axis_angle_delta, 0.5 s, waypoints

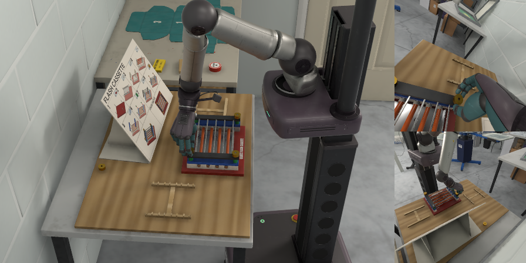R 399 -6 104, -10 2 -99, 42 91 -3, 22, tips 14 28 124, 24 67 125, 6 65 125, -10 43 56, -22 42 51. Base. Camera 482 1424 1345, -6 -77 -63, -100 9 -1

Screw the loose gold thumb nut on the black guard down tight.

position: -0.2 0.5 0.1; rotation: -0.05 -1.00 0.00 1.5; gripper: 3.5; thumb: 0.0 -0.6 0.0; index: 0.0 0.5 0.0; middle: 0.0 0.8 0.0; ring: 0.0 -0.3 0.8; little: 0.0 -0.3 0.8
base: 0.0 0.0 0.0
